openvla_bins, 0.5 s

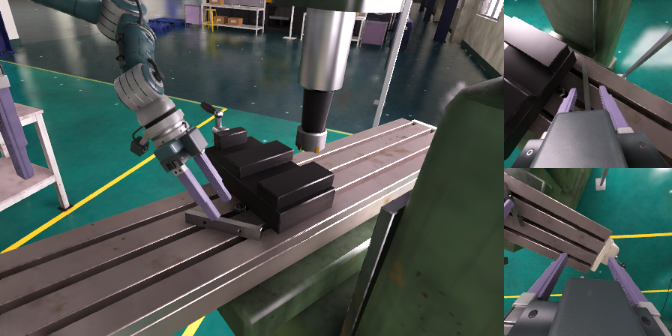R -271 17 306, -5 86 51, -53 41 -74, 80. L -59 62 554, 50 81 29, -29 47 -83, 44. Camera 1502, 5 -86 -51

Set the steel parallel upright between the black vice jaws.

128 128 128 128 128 128 255 130 153 145 128 127 127 140
